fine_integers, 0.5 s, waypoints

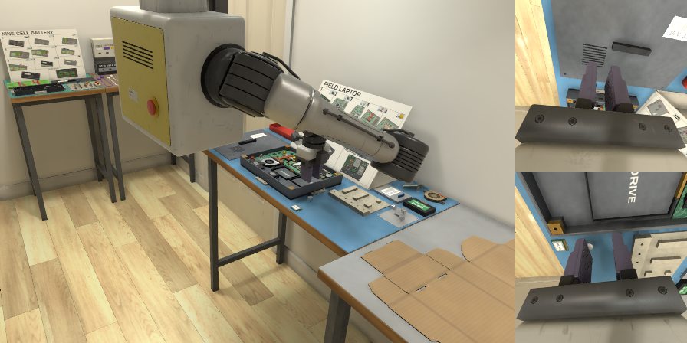R 402 -76 73, 1 0 -100, 100 2 1, 29. L 438 392 125, 0 0 -100, 100 -8 0, 15. Base. Camera -433 -840 624, 57 70 -44, 79 -62 3
40206,-7595,7336,21953,22413,115,2947,43831,39202,12453,23059,21292,-31,1493,0,0,0

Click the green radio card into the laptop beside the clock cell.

31664,-10283,5488,23229,21200,56,2947,43857,39198,12463,23061,21292,-16,1493,2,-4,3
